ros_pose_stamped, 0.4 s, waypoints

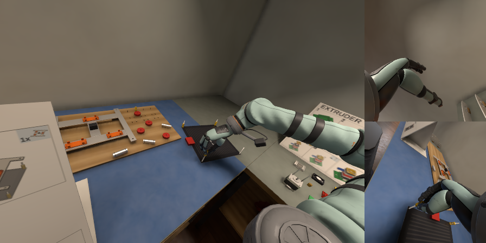R 368 -382 67, -1 0 -100, 60 80 0, 3, tips 12 31 104, 20 45 105, 5 46 106. L 556 429 355, 69 13 -71, -70 -12 -70, 79, tips 12 7 104, 18 -85 106, 3 -85 105. Base. Head -42 20. Camera 250 -62 377, 54 -63 -56, -63 -74 23
right_pose: {position: {x: 0.3683, y: -0.3817, z: 0.0667}, orientation: {x: -0.319, y: -0.948, z: -0.001, w: 0.006}}
right_gripper: {position: 0.0026}
right_thumb: {thumb_x: 0.0124, thumb_y: 0.0306, thumb_z: 0.1044}
right_index: {index_x: 0.0202, index_y: 0.0452, index_z: 0.1050}
right_middle: {middle_x: 0.0050, middle_y: 0.0463, middle_z: 0.1058}
left_pose: {position: {x: 0.5559, y: 0.4293, z: 0.3552}, orientation: {x: -0.710, y: 0.592, z: -0.241, w: 0.295}}
left_gripper: {position: 0.0793}
left_thumb: {thumb_x: 0.0124, thumb_y: 0.0066, thumb_z: 0.1044}
left_index: {index_x: 0.0178, index_y: -0.0851, index_z: 0.1056}
left_middle: {middle_x: 0.0035, middle_y: -0.0855, middle_z: 0.1053}
base: {forward: 0.0000, left: 0.0000, turn_left: 0.000}
head: {pan: -0.732, tilt: 0.349}

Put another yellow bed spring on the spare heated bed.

right_pose: {position: {x: 0.3678, y: -0.3819, z: 0.0396}, orientation: {x: -0.319, y: -0.948, z: 0.000, w: 0.005}}
right_gripper: {position: 0.0000}
right_thumb: {thumb_x: 0.0126, thumb_y: 0.0342, thumb_z: 0.1034}
right_index: {index_x: 0.0192, index_y: 0.0443, index_z: 0.1051}
right_middle: {middle_x: 0.0049, middle_y: 0.0441, middle_z: 0.1049}
left_pose: {position: {x: 0.5558, y: 0.4292, z: 0.3553}, orientation: {x: -0.710, y: 0.592, z: -0.241, w: 0.295}}
left_gripper: {position: 0.0794}
left_thumb: {thumb_x: 0.0124, thumb_y: 0.0067, thumb_z: 0.1046}
left_index: {index_x: 0.0177, index_y: -0.0847, index_z: 0.1054}
left_middle: {middle_x: 0.0035, middle_y: -0.0848, middle_z: 0.1055}
